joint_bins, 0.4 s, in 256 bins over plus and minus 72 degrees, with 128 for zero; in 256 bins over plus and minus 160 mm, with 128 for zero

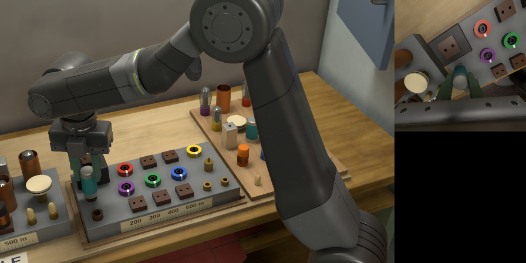R joints -41 35 79 0 66 74, 491 292 921, 0 0 -100, -54 -84 0, 29. Torso joints 375. Base. Camera -268 468 1575, 70 -40 -59, -49 -87 1

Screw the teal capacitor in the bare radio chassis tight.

128 128 129 128 128 220 56 128 128 128 128
